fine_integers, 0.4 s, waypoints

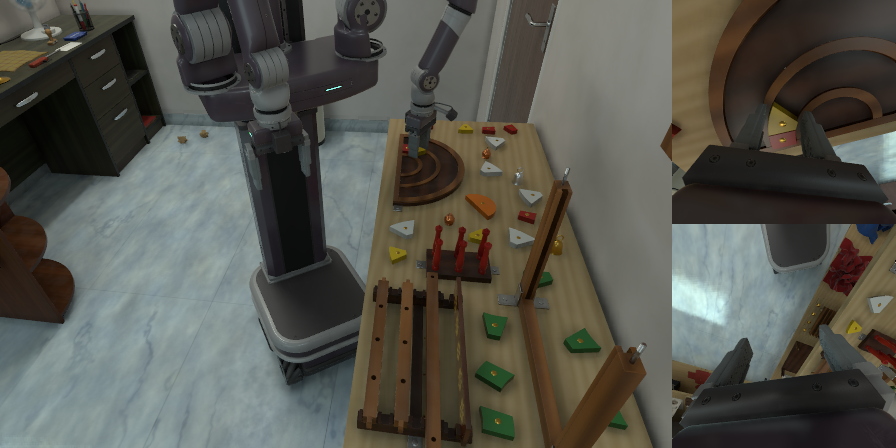R 325 -128 233, 0 0 -100, 0 100 0, 94. L 94 366 32, 0 0 -100, 44 -90 0, 48. Base. Camera 1078 -322 745, -71 29 -65, 41 91 -4
32493,-12761,23252,1,-31402,32,9400,9428,36642,3201,-30593,-7106,62,4840,0,0,0

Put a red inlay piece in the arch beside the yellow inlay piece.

32485,-12779,23253,0,-31407,14,9400,9427,36644,3870,-30593,-7115,64,5340,13,-4,-4
